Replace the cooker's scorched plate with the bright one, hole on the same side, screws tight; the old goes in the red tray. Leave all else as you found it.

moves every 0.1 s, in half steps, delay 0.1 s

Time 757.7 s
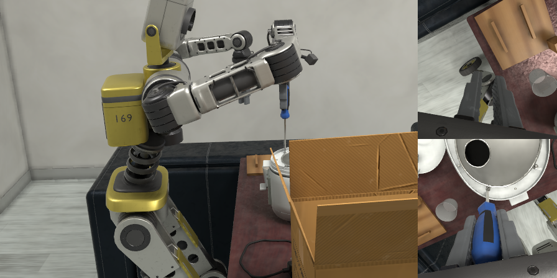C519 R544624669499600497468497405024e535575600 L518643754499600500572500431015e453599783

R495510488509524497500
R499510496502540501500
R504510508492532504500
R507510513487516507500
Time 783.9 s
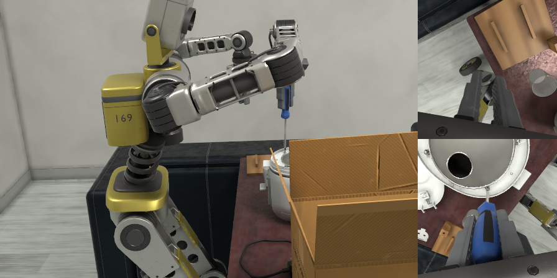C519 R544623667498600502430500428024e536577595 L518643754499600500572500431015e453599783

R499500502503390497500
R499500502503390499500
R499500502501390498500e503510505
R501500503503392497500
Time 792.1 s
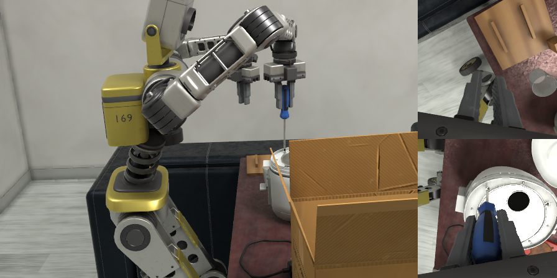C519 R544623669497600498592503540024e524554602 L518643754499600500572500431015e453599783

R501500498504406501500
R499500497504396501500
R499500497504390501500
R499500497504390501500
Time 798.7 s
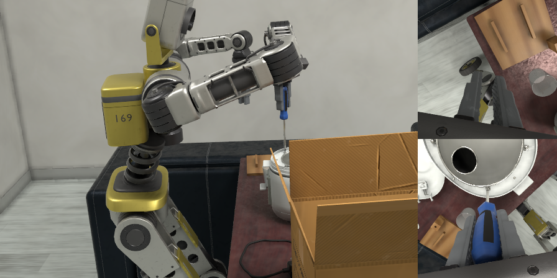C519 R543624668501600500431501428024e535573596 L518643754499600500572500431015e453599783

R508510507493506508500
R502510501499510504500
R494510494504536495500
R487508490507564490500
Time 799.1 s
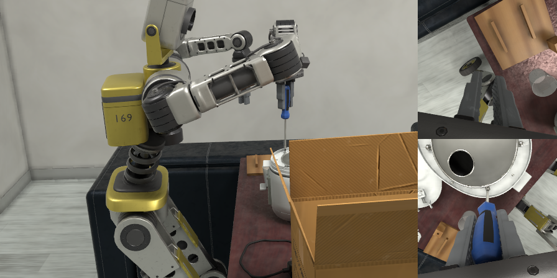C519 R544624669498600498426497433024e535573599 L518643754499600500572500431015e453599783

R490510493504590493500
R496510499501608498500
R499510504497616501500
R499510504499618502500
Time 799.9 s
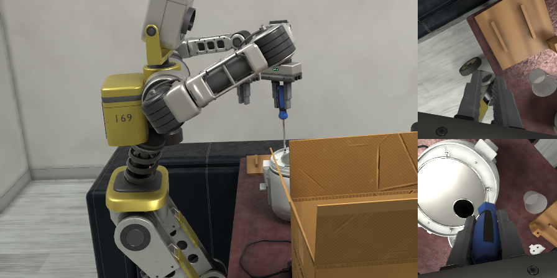C519 R542624669501600497432503573024e531565599 L518643754499600500572500431015e453599783

R503510503501618498500
R503510503503610499500
R503510503503570499500
R501510503502528501500
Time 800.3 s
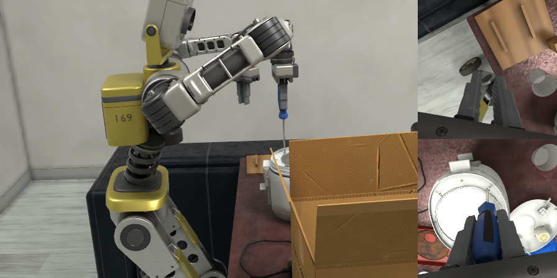C519 R543624669499600496507504600024e528560601 L518643754499600500572500431015e453599783

hold
hold
R504510501501548498500e491486503
R504510501501596498500e483476507
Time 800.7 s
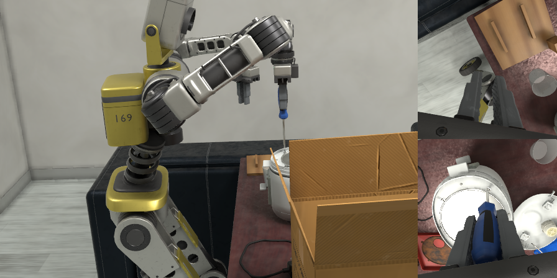C519 R543624669499600496513504599024e528560601 L518643754499600500572500431015e453599783

R506510502501616498500e481474507
R506510500501616498500
R506510500501602498500
R504510499501582498500
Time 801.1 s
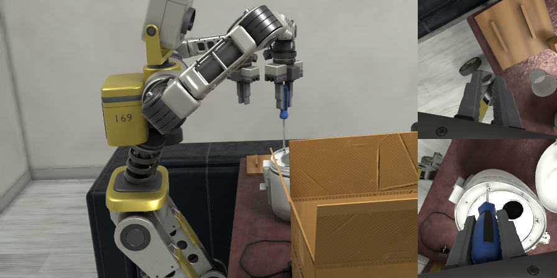C519 R544624669496600498586504551024e523553604 L518643754499600500572500431015e453599783

R503510499499548497500
R502510501499518497500
hold
R503510499
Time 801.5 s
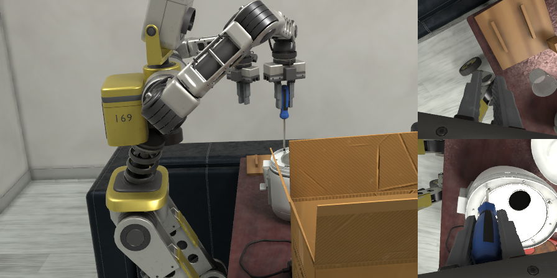C519 R544624669497600498594504533024e522552604 L518643754499600500572500431015e453599783

hold
R503502499500490500500
R503496499502476501500
R501494498502450501500
R499496497502424501500
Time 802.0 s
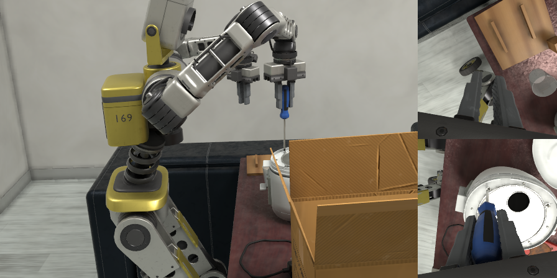C519 R544623669497600498591504541024e523552604 L518643754499600500572500431015e453599783

R498500499504406501500
R501500498504396501500
R501500496504392501500
R499500497504390501500
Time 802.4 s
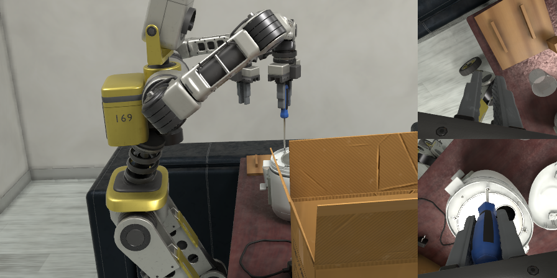C519 R544623669497600499547503588024e526557601 L518643754499600500572500431015e453599783

R499500497504390501500
R501500498504390501500
R501500498504390499500e511522491
R501500498504390499500
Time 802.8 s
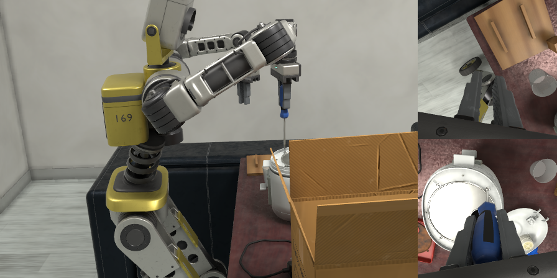C519 R544623668497600499458499591024e531565598 L518643754499600500572500431015e453599783

R501500496504390499500
R501500496504392501500
R501500498504392501500
R500500500504390499500
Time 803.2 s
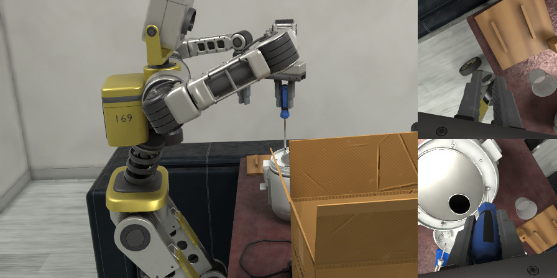C519 R544623667497600500405497532024e534570596 L518643754499600500572500431015e453599783

R503500499504390499500e508518496
R503500499503390499500
R502500501503390497500
R499502502504390499500
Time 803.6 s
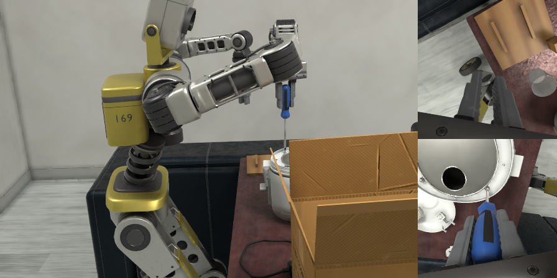C519 R544623667498600501408498462024e535573596 L518643754499600500572500431015e453599783

R500500500503390499500
R500500500503390497500
R500500500503390497500
R500500500503390499500
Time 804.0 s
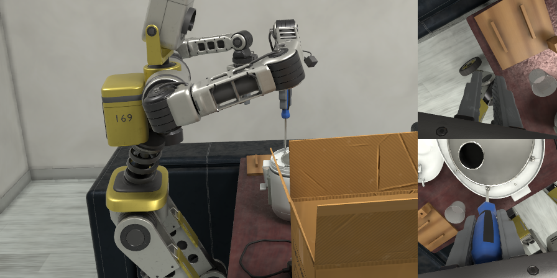C519 R544623668498600502465501406024e536578596 L518643754499600500572500431015e453599783

R500500500503390499500e503510503
R499500502503392499500
R499500502503402497500
R499502502501420498500
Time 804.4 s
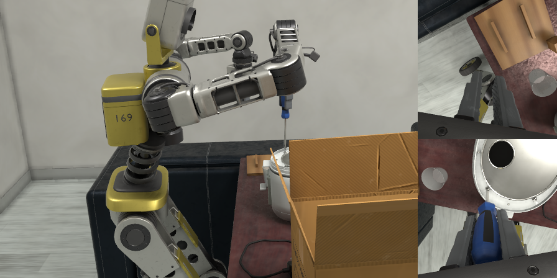C519 R544623668498600502544503410024e537581596 L518643754499600500572500431015e453599783

R500504500501452498500
R500504500
R498508499
R500508500500500500500
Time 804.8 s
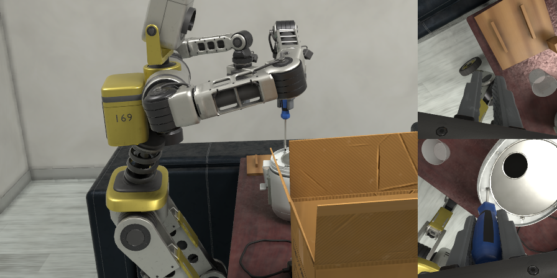C519 R544624668498600502574503433024e538583596 L518643754499600500572500431015e453599783

R500508500
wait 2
R500502500
R498496499
R498498499
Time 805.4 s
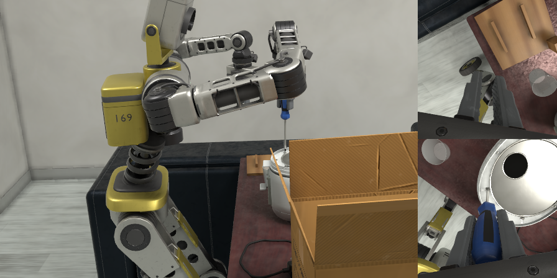C519 R544624668498600503575503434024e538583596 L518643754499600500572500431015e453599783

R498502499
R500508500
R500510500
hold
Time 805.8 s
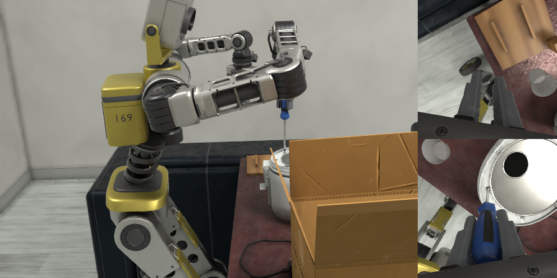C519 R544624668498600502574503433024e538583596 L518643754499600500572500431015e453599783

hold
R502510501
hold
hold
R502502501
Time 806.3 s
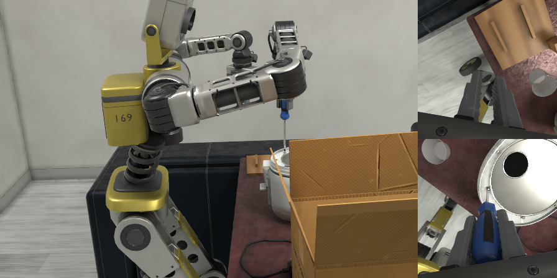C519 R544624668498600502574503433024e538584596 L518643754499600500572500431015e453599783

R502498501
hold
R500502500
R500508500
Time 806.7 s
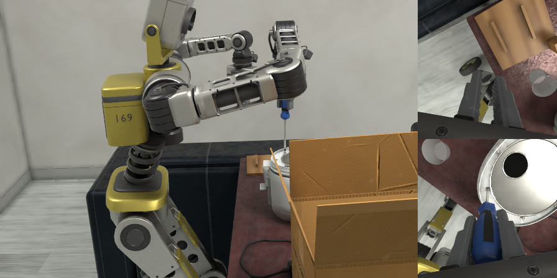C519 R544623668498600502574503433024e538583596 L518643754499600500572500431015e453599783

R501510498
hold
hold
hold
R502510501497526501500
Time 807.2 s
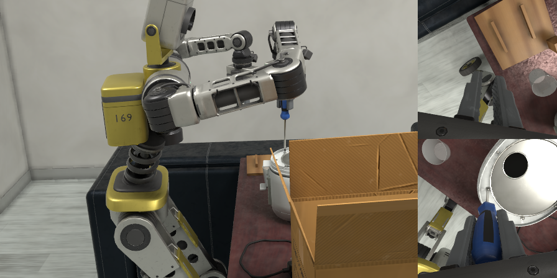C519 R544624668498600503574503433024e538584596 L518643754499600500572500431015e453599783

R502510501497546501500
R496510507492536498500
R492510512487516494500
R493510510489518495500
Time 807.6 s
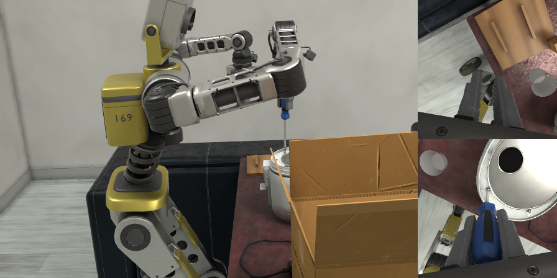C519 R544624668499600501558501419024e538582597 L518643754499600500572500431015e453599783

R499510502496528499500
R505510491507522504500
R509510484512514508500
R506510487509532505500
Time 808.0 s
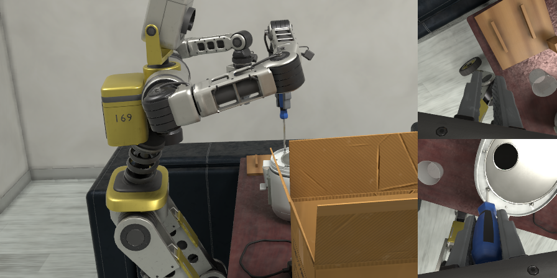C519 R543624669501600499546498411024e537581599 L518643754499600500572500431015e453599783

R499510496502552501500
R496510507490538497500
R496510513486518498500
R499510510487520500500
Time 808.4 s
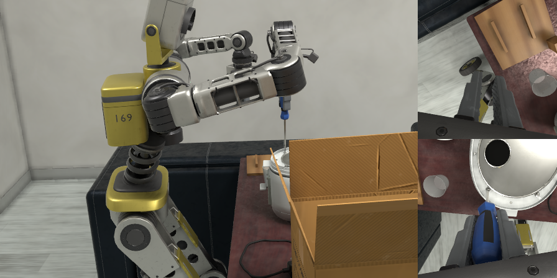C519 R544624668500600501522501402024e537581597 L518643754499600500572500431015e453599783

R501510503496528501500
R503510490506522502500
R502510482514514502500e501506456
R500510485510530501500
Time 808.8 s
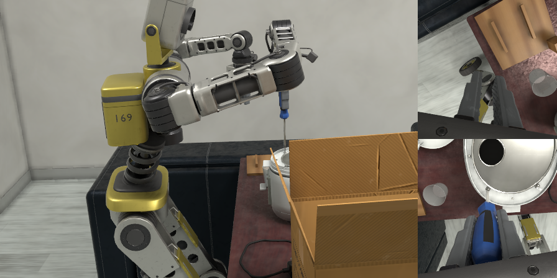C519 R544624668500600500506500400024e537580596 L518643754499600500572500431015e453599783

R499510496502550501500
R500510508489538501500
R502510515484518503500
R503510511489520503500
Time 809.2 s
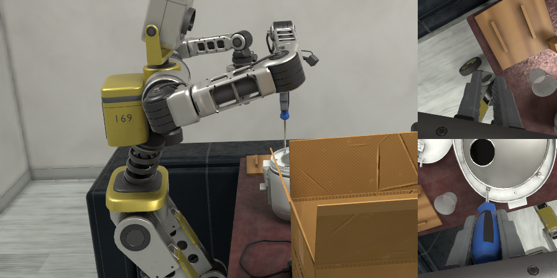C519 R544624668500600499482499402024e536578599 L518643754499600500572500431015e453599783

R502510501497528501500
R497510489507520498500
R495510484511514497500
R495510488508530496500
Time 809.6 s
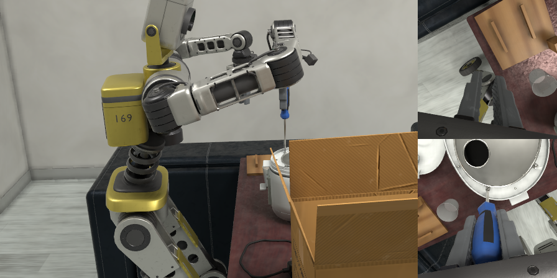C519 R544624668500600500468500405024e536578596 L518643754499600500572500431015e453599783

R497510497500548500500
R505510506492538504500
R508510513487518508500
R508510509489518507500
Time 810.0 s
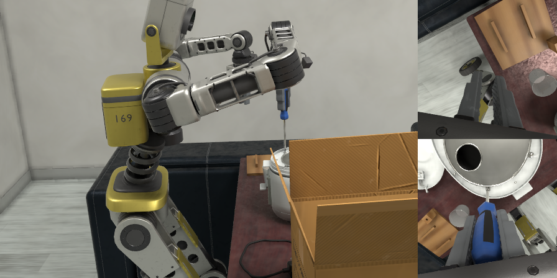C519 R543624668501600501446501416024e536577596 L518643754499600500572500431015e453599783

R502510501497528501500
R495510490506522495500
R490510486511510493500
R490510491506514494500
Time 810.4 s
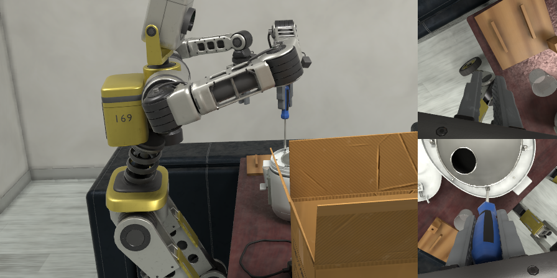C519 R544624668499600499434499425024e536576598 L518643754499600500572500431015e453599783

R497510497500528500500
R507510504494548506500
R512510508492568512500
R507510504495592509500e496488513
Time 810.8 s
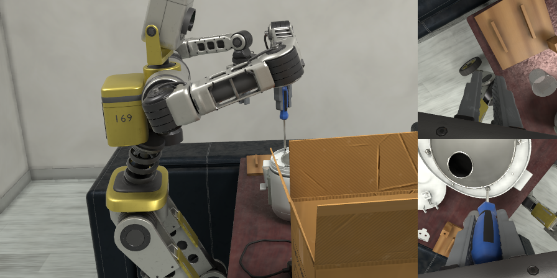C519 R544624668499600500417499445024e535575597 L518643754499600500572500431015e453599783

R501510498497608501500e493480496
R497510495499616497500e493480489
R497510495498616499500e492480491
R497512495497616501500e491478495
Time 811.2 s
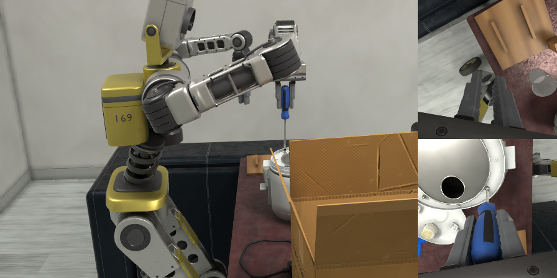C519 R544624668498600500400498510024e534572597 L518643754499600500572500431015e453599783

R497512495497616501500
R497512497497616501500
R497512497497616501500
R496512499497618501500
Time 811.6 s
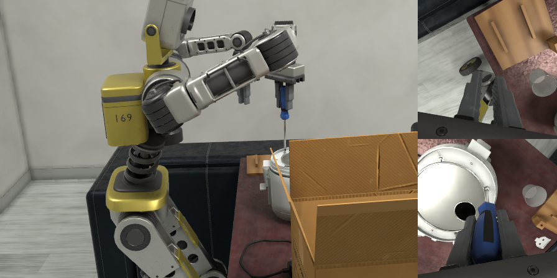C519 R544624668499600502450497587024e531565595 L518643754499600500572500431015e453599783

R494512498497618501500
R496512501497616501500e479466512
R496512501497608501500
R497512501497570501500
